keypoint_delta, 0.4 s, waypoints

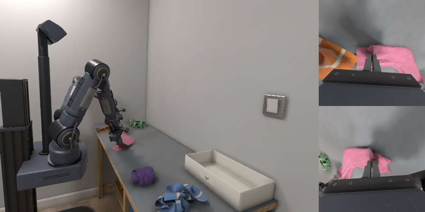R -241 424 1165, 15 84 52, -23 54 -81, 3. L -313 420 1479, 27 96 -10, 65 -26 -72, 4. Base. Camera 1231, 1 14 99, 100 -4 0

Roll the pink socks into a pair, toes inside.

R475530483503485517506483527 L477523494499500503505498497 B501500500
